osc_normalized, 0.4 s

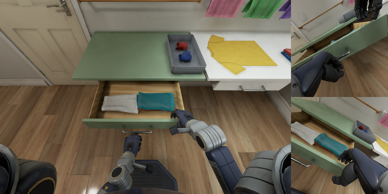R 339 -145 808, 7 20 -98, 100 0 7, 57, tips 15 11 124, 21 82 125, 4 83 125, -12 83 121, -28 85 109. L 276 32 699, 30 -21 -93, -95 0 -31, 3, tips 15 -38 124, 21 -56 126, 4 -55 125, -13 -57 121, -27 -58 109. Base. Head 0 55. Camera 102 -1 1380, 57 0 -82, 0 -100 0

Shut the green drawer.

[0.000, 0.000, 0.000, 0.000, 0.000, 0.000, -0.19, 0.000, 0.000, 0.000, 0.000, 0.000, 0.000, 0.000, 0.000, 0.000, 0.000, 0.000, 0.000, 0.000, 0.000, 0.000, 0.123, 0.001, 0.005, -0.013, -0.014, 0.000, 0.94, 0.000, 0.000, 0.000, 0.000, 0.000, 0.000, 0.000, 0.000, 0.000, 0.000, 0.000, 0.000, 0.000, 0.000, 0.000, 0.000, 0.000, 0.000, 0.000, 0.000]
